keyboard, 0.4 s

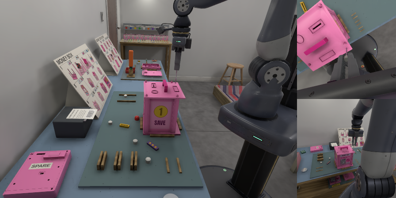R 126 196 722, 0 100 -1, 23 1 97, 9. Base. Camera 443, 2 44 90, 100 -4 0

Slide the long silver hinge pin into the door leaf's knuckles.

> f50 w1 x4
